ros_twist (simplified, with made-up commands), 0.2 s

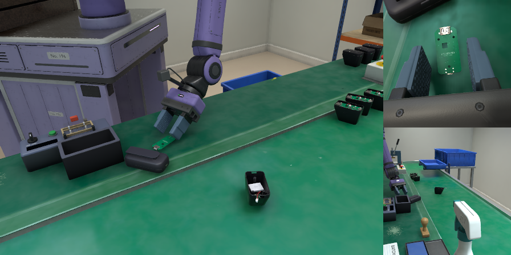R 626 -513 31, -33 -75 -57, -91 40 0, 44. Camera 878 -1100 413, -26 82 -51, 96 28 -5

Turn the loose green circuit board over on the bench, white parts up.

twist: {linear: {x: -0.003, y: -0.002, z: -0.033}, angular: {x: 0.00, y: 0.00, z: 0.00}}
gripper: {position: 0.044}
